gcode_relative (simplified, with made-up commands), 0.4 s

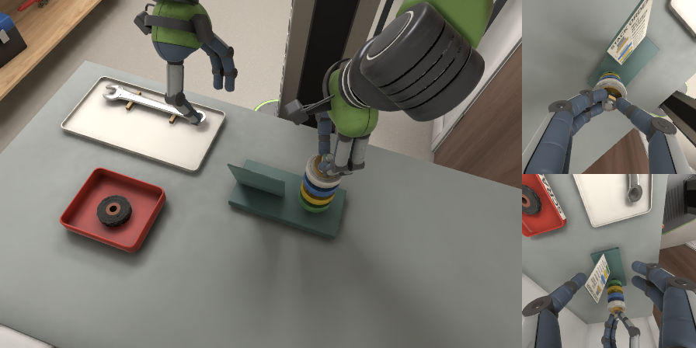R 536 -271 185, 12 27 -96, -91 42 0, 63, tips 0 -41 146, 12 40 146, -12 39 146. L 613 -84 165, 5 -2 -100, -95 -31 -4, 12, tips 0 17 145, 12 -11 146, -12 -14 146. Base. Camera 922 -187 596, -53 1 -85, -7 100 5

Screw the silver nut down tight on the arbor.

T1 G91 G1 X0.4 Y-0.3 Z-0.3 A0.0 B0.0 C0.0 S63.7
T2 G91 G1 X1.6 Y-1.6 Z-1.4 A1.4 B2.1 C44.0 S24.6
T2 M100 (thumb) 0.0 7.9 0.3
T2 M100 (index) 0.0 -7.8 0.2
T2 M100 (middle) 0.0 -7.2 0.2
